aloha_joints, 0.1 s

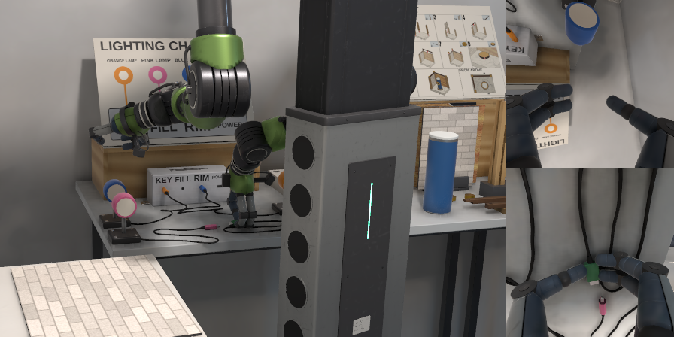R joints -55 -14 83 -43 -62 -91, 291 -34 -1, 0 0 -100, -97 26 0, 11, tips 0 -12 126, 12 15 130, -12 18 128. L joints -21 -28 110 -70 -64 -31, 446 229 200, 82 2 -57, 6 99 12, 43, tips 0 31 129, 12 -30 131, -12 -30 130. Torso joints 811. Base. Camera -1281 1110 644, 78 -58 -25, -59 -81 4
[-0.358, -0.490, 1.923, -1.228, -1.111, -0.547, 0.34, 0.000, 0.031, 0.129, 0.012, -0.030, 0.131, -0.012, -0.030, 0.130, -0.965, -0.248, 1.453, -0.759, -1.077, -1.583, 0.09, 0.000, -0.012, 0.126, 0.012, 0.015, 0.130, -0.012, 0.018, 0.128, 0.811, 0.000, 0.000, 0.000]

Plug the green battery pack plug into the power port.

[-0.357, -0.490, 1.923, -1.228, -1.111, -0.548, 0.34, 0.000, 0.030, 0.129, 0.012, -0.030, 0.131, -0.012, -0.030, 0.130, -0.966, -0.246, 1.444, -0.764, -1.076, -1.576, 0.00, 0.000, 0.003, 0.116, 0.012, -0.001, 0.122, -0.012, 0.005, 0.123, 0.810, 0.000, 0.000, 0.000]
